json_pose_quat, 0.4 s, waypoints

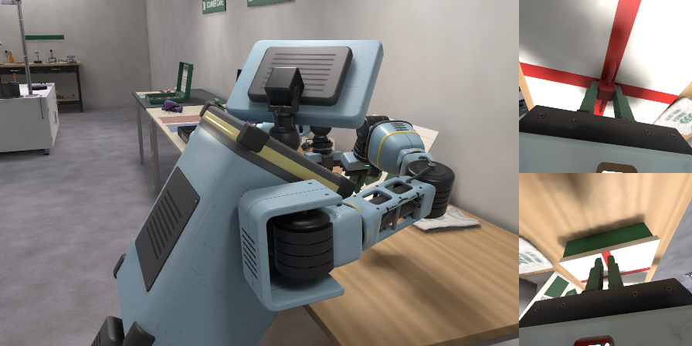R 445 239 971, 0 43 -90, -100 1 0, 10. L 448 435 912, 1 -11 -99, 100 1 1, 27. Base. Camera -239 -954 1404, 31 91 -27, 95 -32 -1
{"right": {"position": [0.445, 0.239, 0.971], "rotation": [0.155, -0.685, 0.695, 0.154], "gripper": 0.010}, "left": {"position": [0.448, 0.435, 0.912], "rotation": [0.042, 0.702, 0.710, -0.038], "gripper": 0.027}, "base": [0.000, 0.000, 0.000]}

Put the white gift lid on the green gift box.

{"right": {"position": [0.446, 0.239, 0.971], "rotation": [0.153, -0.685, 0.695, 0.154]}, "left": {"position": [0.448, 0.435, 0.906], "rotation": [0.036, 0.702, 0.711, -0.038], "gripper": 0.055}, "base": [0.000, 0.001, 0.000]}
